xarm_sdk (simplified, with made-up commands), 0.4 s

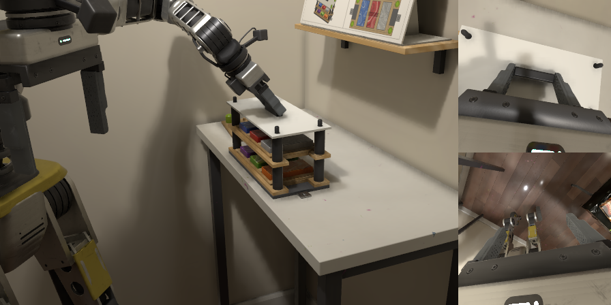R 348 -205 295, 0 0 -100, 0 -100 0, 110. L 389 419 159, 47 39 -79, 65 -76 0, 69. Base. Camera 701 -591 465, -36 86 -37, 93 37 -5
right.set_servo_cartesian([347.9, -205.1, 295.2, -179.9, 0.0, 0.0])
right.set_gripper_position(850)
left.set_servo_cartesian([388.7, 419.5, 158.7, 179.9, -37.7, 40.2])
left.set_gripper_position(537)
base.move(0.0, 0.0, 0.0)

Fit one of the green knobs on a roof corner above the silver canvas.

left.set_servo_cartesian([388.5, 419.4, 166.4, 179.9, -37.7, 40.2])
left.set_gripper_position(653)
